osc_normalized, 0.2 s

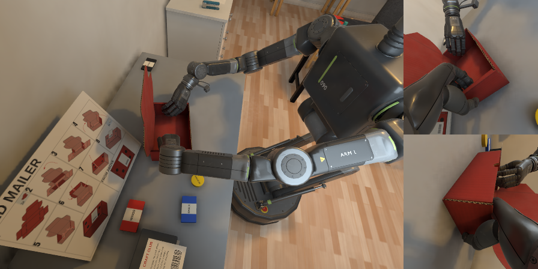R 616 -209 788, 70 -7 -71, 10 99 1, 18, tips 16 29 124, 22 61 125, 4 62 125, -13 62 122, -27 61 109. L 625 27 820, 9 -8 -99, 12 99 -7, 18, tips 15 -30 124, 21 -63 125, 4 -64 126, -13 -64 122, -28 -64 110. Base. Camera 651 392 1503, -19 -53 -83, -98 19 10

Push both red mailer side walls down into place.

[0.000, 0.000, 0.000, 0.000, 0.000, 0.000, 0.46, 0.000, 0.008, 0.005, 0.000, 0.000, 0.000, 0.000, 0.009, 0.000, 0.000, 0.009, 0.000, -0.005, 0.018, 0.000, 0.000, 0.000, 0.000, 0.000, 0.000, 0.000, 0.46, 0.000, 0.000, 0.000, 0.000, 0.000, 0.000, 0.000, 0.000, 0.000, 0.000, 0.000, 0.000, 0.000, -0.008, -0.003, 0.000, 0.000, 0.000]
